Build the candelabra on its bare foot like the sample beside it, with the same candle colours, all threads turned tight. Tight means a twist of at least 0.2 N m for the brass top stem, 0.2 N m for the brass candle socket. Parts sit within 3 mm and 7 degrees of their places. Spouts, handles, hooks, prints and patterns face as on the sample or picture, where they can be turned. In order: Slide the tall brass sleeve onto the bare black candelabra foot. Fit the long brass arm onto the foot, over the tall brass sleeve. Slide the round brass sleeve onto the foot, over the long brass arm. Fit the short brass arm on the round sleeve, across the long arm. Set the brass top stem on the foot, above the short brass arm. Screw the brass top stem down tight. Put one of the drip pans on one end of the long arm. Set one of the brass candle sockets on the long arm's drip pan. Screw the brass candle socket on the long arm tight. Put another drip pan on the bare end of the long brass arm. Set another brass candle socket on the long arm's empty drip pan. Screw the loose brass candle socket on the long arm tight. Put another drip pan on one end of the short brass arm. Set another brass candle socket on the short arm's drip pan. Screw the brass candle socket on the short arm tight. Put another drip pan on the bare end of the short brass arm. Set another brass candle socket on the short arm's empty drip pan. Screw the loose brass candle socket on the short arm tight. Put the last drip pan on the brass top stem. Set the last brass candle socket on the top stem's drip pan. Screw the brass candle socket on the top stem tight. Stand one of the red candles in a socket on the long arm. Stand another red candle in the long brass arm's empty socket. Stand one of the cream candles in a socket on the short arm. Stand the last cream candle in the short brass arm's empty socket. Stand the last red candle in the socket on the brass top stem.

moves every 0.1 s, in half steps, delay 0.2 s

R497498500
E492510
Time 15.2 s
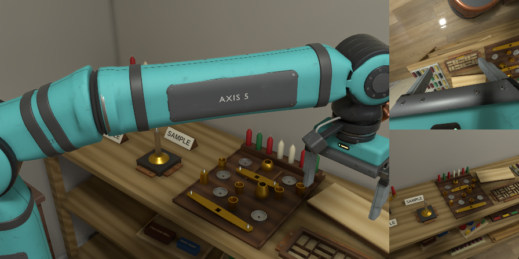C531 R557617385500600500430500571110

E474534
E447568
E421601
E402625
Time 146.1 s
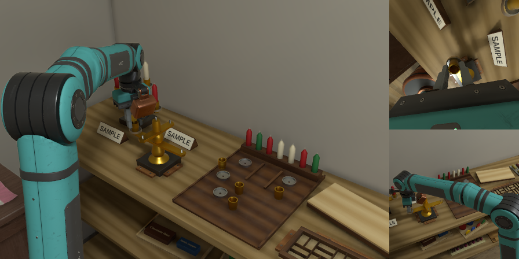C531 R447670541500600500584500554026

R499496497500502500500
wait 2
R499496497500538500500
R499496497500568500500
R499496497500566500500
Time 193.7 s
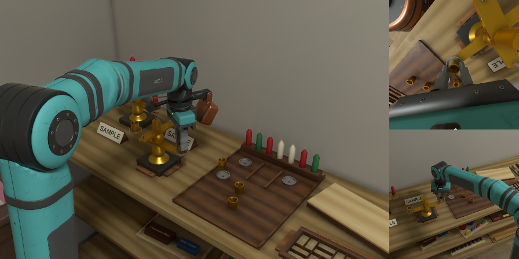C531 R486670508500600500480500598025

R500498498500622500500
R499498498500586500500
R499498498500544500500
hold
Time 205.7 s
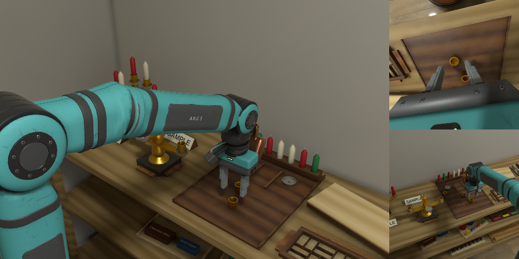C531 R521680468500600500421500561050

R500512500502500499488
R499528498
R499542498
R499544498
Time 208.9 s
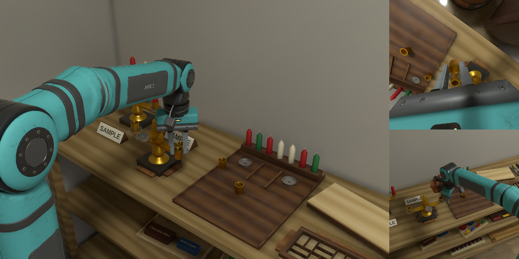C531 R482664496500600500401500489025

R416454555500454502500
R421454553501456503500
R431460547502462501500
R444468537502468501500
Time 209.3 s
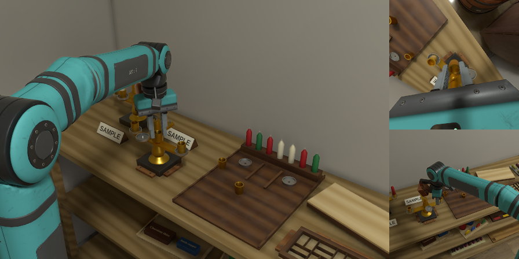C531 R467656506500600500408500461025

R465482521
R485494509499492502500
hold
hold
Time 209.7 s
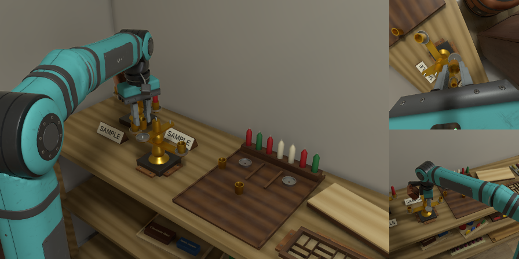C531 R457651513500600500418500443025

R501498496
hold
hold
hold
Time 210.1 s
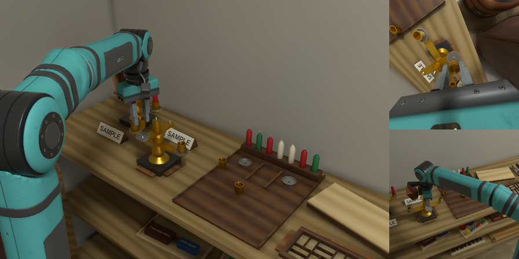C531 R456651513500600500418500443025

hold
hold
R502498497
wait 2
R499496497
hold
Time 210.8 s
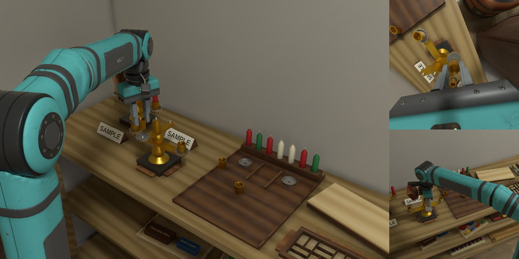C531 R457651513500600500418500443025

hold
R501512496
R501526496
R502534497
R501528498
R499522497
R499516497
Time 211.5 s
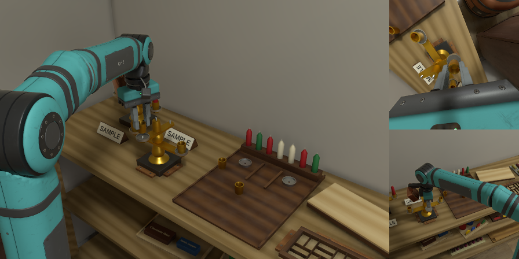C531 R457655513500600500418500443025

R499508497
hold
hold
R501500498500544500500
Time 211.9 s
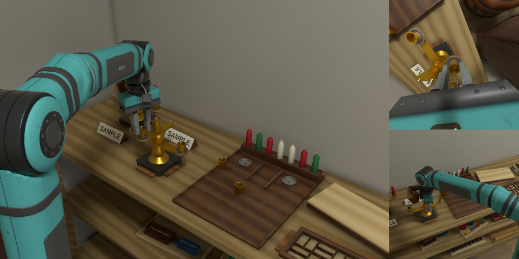C531 R457659513500600500418500443025

R501500498500590500500
R501500498500626500500
R501500498501634498500
R500500498500636498500
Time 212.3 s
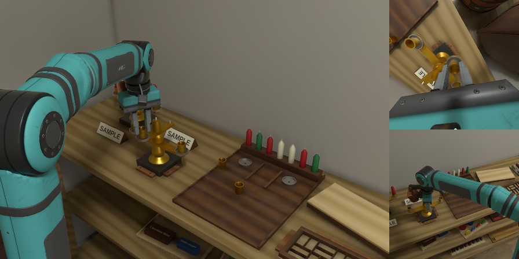C531 R457659513500600500407500462025

R500500498500636500500
R501500498500636500500
R501500497500636500500
R500500497500636500500
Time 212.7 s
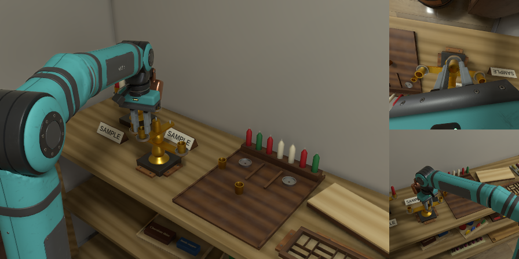C531 R457659513500600500414500551025

R501500499500636500500
R501500498500636500500
R501500498500636500500
R500500498500636500500
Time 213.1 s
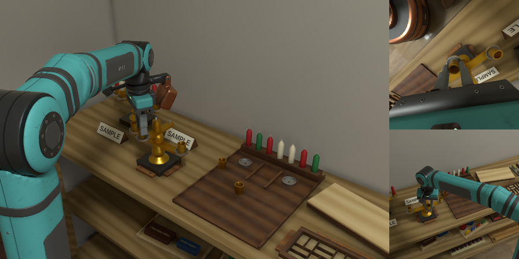C531 R457659513500600500470500595025

R502500498500636500500
R501500497500636500500
R501500497500636500500
R500500497500636500500
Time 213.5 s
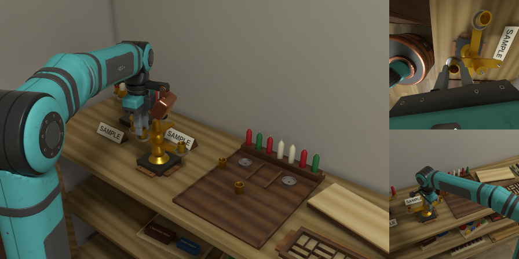C531 R457659513500600500550500587025

R501500498500628500500
R501500498500590500500
R500500498500546500500
hold
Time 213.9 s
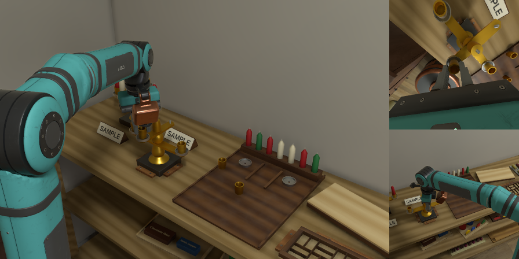C531 R457659513500600500599500515025

hold
hold
R502500498500454500511
R500498498500408500500
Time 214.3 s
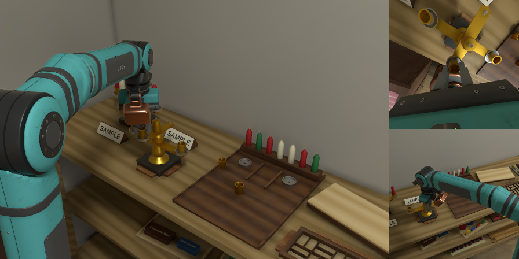C531 R457659513500600500600500503025

R500496496500372500500
R499494496500366500500
R500496496500364500500
R500498497500364500500
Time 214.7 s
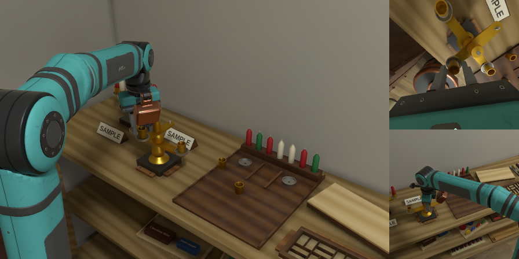C531 R457659513500600500589500545036

R500498497500364500500
R499498498500364500500
R499496498500364500500
R500496498502364500500
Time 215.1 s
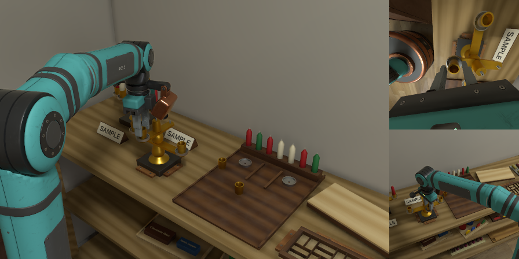C531 R457659513500600500526500596036

R500496498502364500500
R501498496502364501500
R499498497500364500500
R500498497500366500500
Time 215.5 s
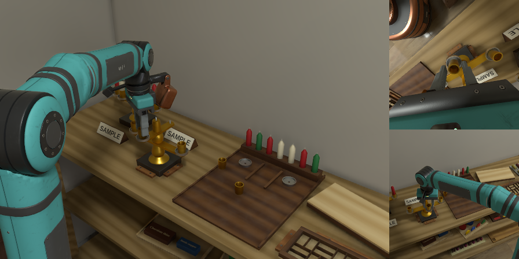C531 R457659513500600500446500584036

R501496497500366500500
R501498497500364500500
R500498498500364500500
R500498498500364500500
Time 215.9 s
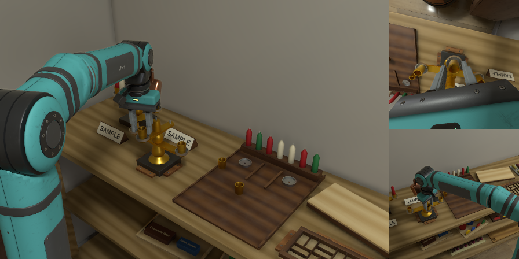C531 R457659513500600500400500507036

R500496498500364500500
R502496496500364500500
R500496497499364502500
R500498497498364501500
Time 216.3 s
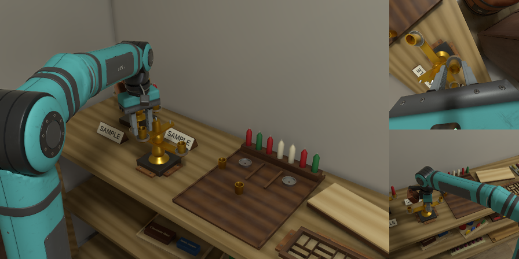C531 R457659513501600500421500438036

R499498498500364500500
R499498498500364500500
R500496496500366500500
R500498498500366500500
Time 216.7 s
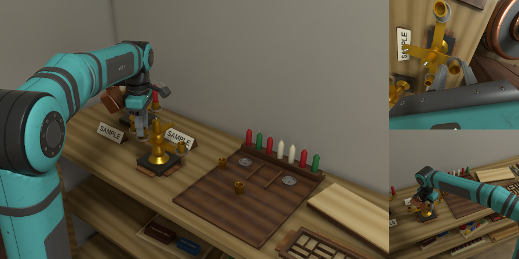C531 R457659513500600500493500400036

R501498498500364500500
R499498497500372500500
R500496497500410500500
hold
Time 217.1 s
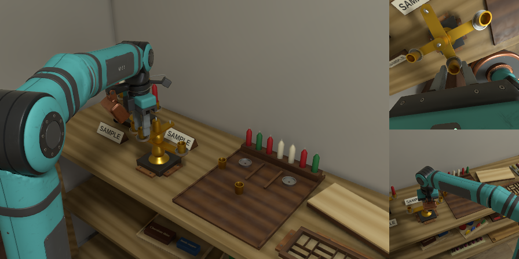C531 R457659513500600500576500435036

R501496497500488500500
hold
R499498498
hold
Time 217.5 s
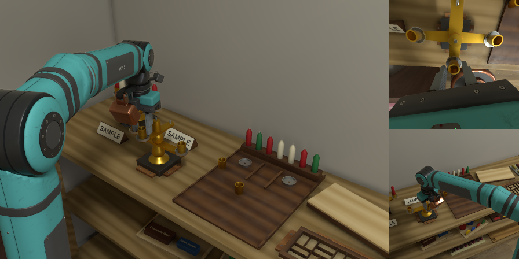C531 R457659513500600500592500460036

R499498498500500500500
R500498496500524500464
R500498496500568500500
R501498497500610500500
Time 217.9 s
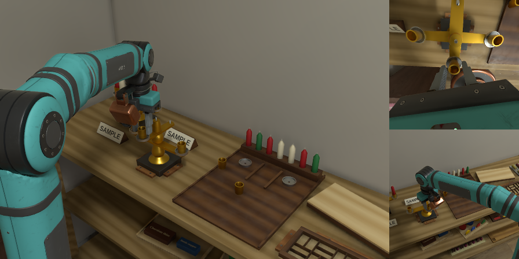C531 R457659513500600500591500459036

R501496497500630500500
R500496497500636500500
R500496497500636500500
R499496497500636500500
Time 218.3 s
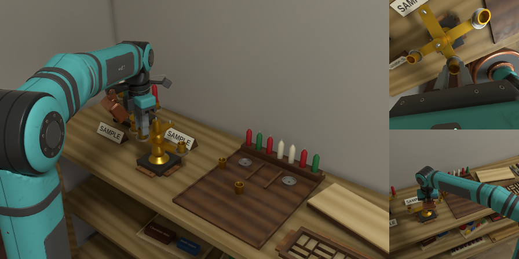C531 R457659513500600500549500413025

R500496498500636500500
R500496498500636500500
R500496498500636500500
R499496498500636500500
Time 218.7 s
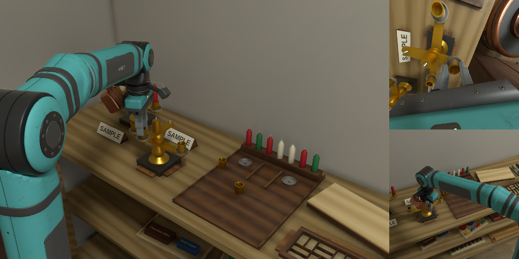C531 R457659513500600500468500405025

R500496497500636500500
R500496497500636500500
R501496498500636500500
R501496498500636500500
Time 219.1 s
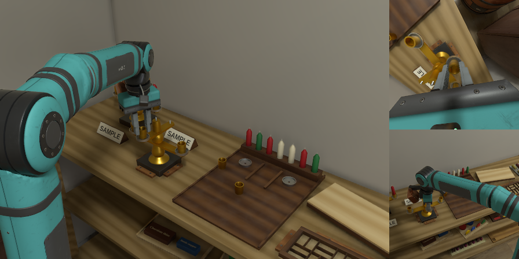C531 R457659513500600500408500460025

R500496498500636500500
R500496498500636500500
R499496498500636500500
R501496497500636500500
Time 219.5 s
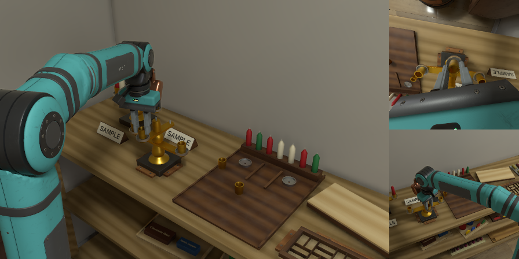C531 R457659513500600500409500541025

R501496499500636500500
R501496498500636500500
R501496498500636500500
R500496498500636500500
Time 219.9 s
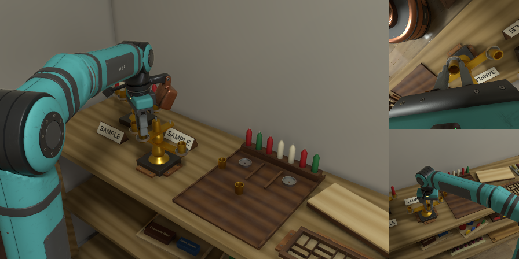C531 R457659513500600500469500595025

R500496498500636500500
R502496498500636500500
R501496497500636500500
R500496497500620500500
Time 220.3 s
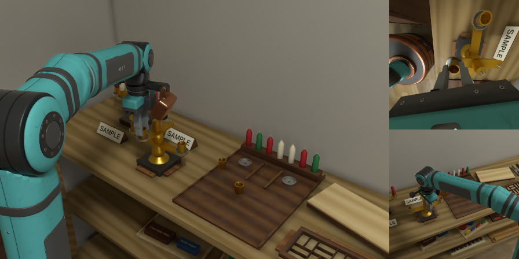C531 R457659513500600500550500587025

R500496497500590500500
R501496498500562500500
R501496498500548500500
R501496498500544500500
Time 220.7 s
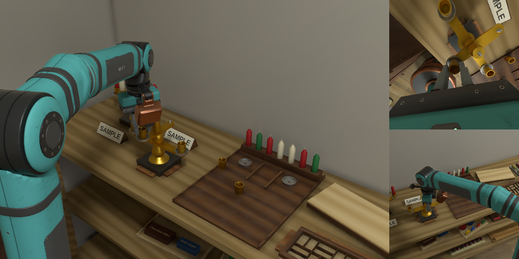C531 R457659513500600500593500537025

R501496498500544500500
R500496498500536500500
R500496498500522500500
hold
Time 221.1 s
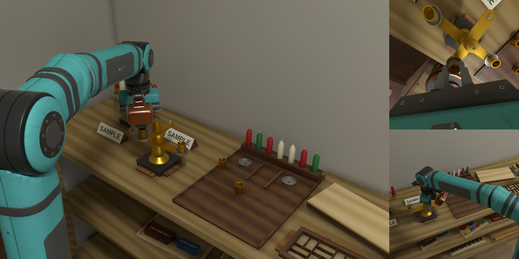C531 R457659513500600500600500507025

hold
hold
R500496498500454500511
R500496498500408500500
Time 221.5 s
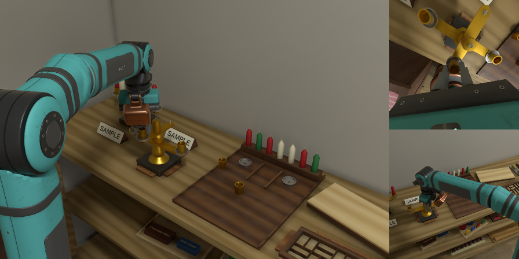C531 R457659513500600500600500503025

R500496498500374500500
R501498496500366500500
R499498497500364500500
R500498497500364500500
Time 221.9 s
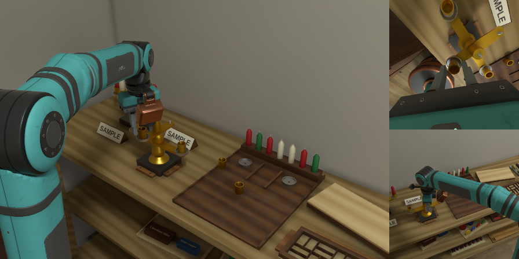C531 R457659513500600500584500554036

R500498497500364500500
R501498497502364499500
R499496496502364499500
R500496496502364500500
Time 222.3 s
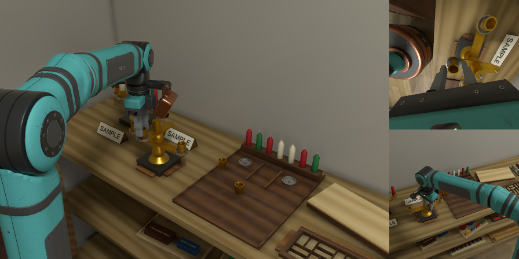C531 R457659513500600499517501599036

R500496498500364500500
R501498498500364500500
R499498497500364500500
R500498497500364500500
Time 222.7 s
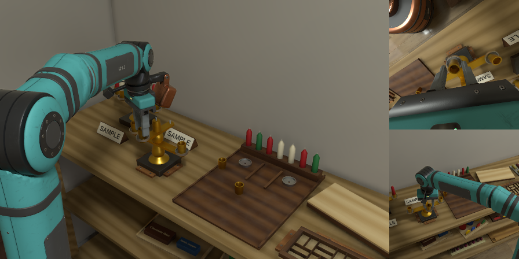C531 R457659513500600500438500579036

R501498497500364500500
R501498497500364500500
R500498498500364502500
R500496496500364502500
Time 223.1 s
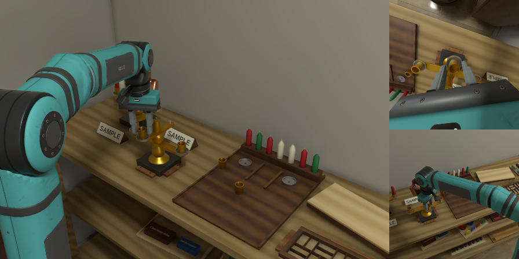C531 R457659513501600500400501507036

R500496498500366500500
R499496497500366500500
R500498497500364500500
R500498497500364500500
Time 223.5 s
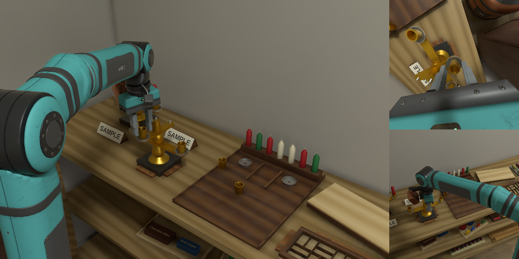C531 R457659513500600500428500431036

R501498497500364500500
R499496498500364500500
R500498498500364500500
R500498498500364500500
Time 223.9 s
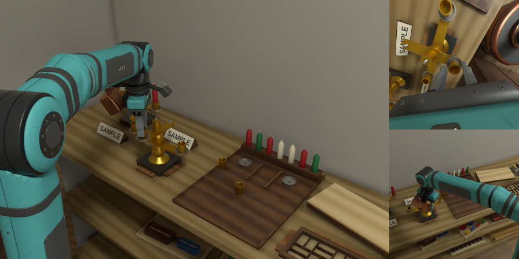C531 R457659513500600500503500400036

R501498498500364500500
R499496497500372500500
R500496497500410500500
hold
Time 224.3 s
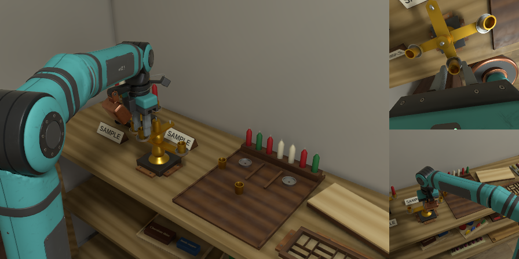C531 R457659513500600500576500435036

hold
hold
hold
R499498498500546500464
R499498498500592500500
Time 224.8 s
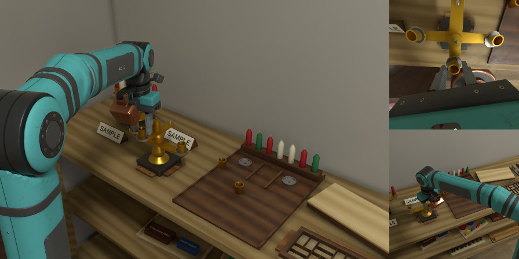C531 R457659513500600500591500460036

R499498498500628500500
R500498497500636500500
R500498497500636500500
R499498497500636500500
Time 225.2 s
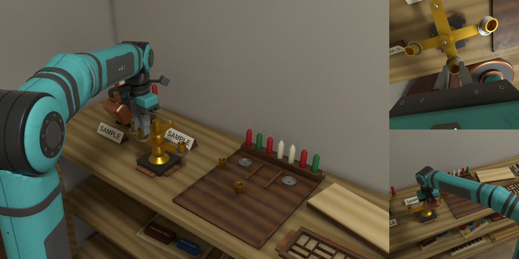C531 R457659513500600500566500425025

R499498497500636500500
R498498498500636500500
R500498498500636500500
R499498498500636500500
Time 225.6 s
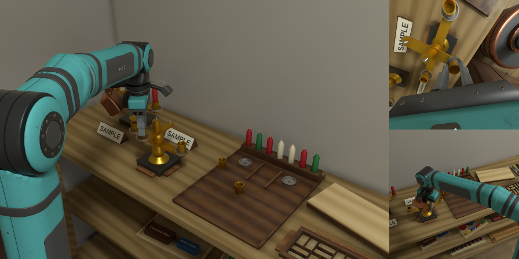C531 R457659513500600500488500401025

R499498498500636500500
R499498499500636500500
R500498500500636500500
R500498500500636500500
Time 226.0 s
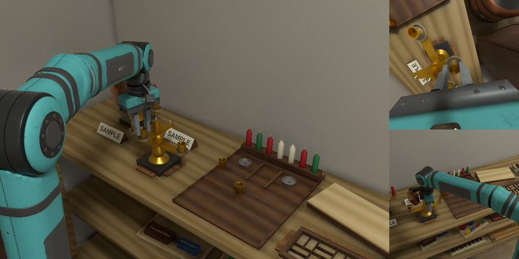C531 R457659513500600500419500442025

R500498500500636500500
R500498500502636500500
R500498500502636500500
R500498500502636499500
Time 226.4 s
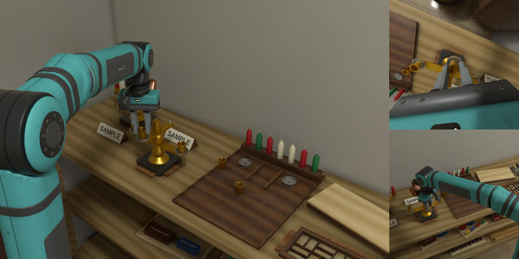C531 R457659513500600499402500521025

R502498499502636499500
R501498499501636499500
R501498498501636498500
R501498498501636498500
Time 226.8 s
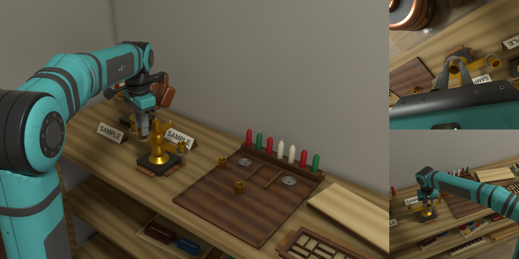C531 R457660513500600500450500587025

R500498498500636498500
R502498498500636500500
R501498497500636500500
R501498497500636500500
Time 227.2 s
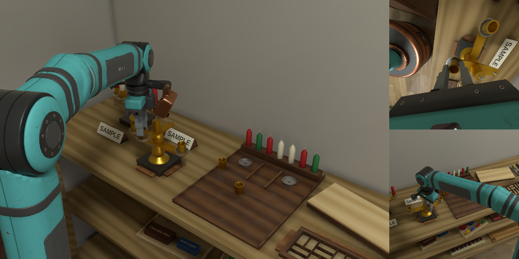C531 R457660513500600500531500595025

R500498497500636500500
R501498498500628500500
R501498498500590500500
hold
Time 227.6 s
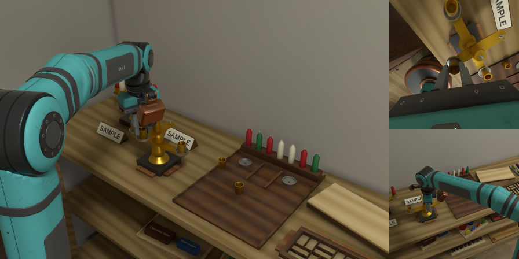C531 R457660513500600500591500541025

hold
R500498496500502500500
hold
hold
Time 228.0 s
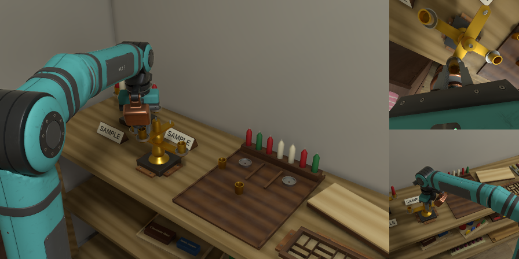C531 R457660513500600500600500503025

R500498496500454500511
R500498496500408500500
R500498498500372500500
R501496498500364500500
R501496498500364500500
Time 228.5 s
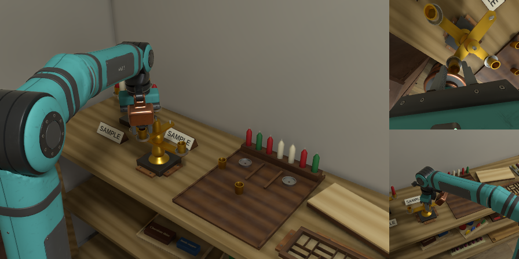C531 R457660513500600500597500525036

R500496497500364500500
R499498498502364499500
R499498498502364499500
R499498498502364499500
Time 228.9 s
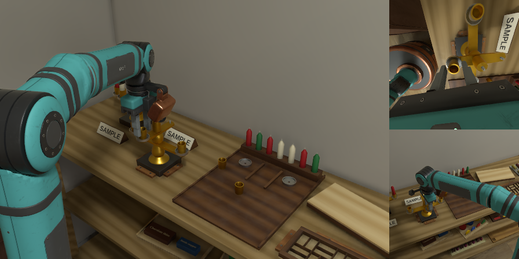C531 R457660513500600500547501589036

R500496496500364500500
R501496496500364500500
R500496496500364500500
R499498497500364500500
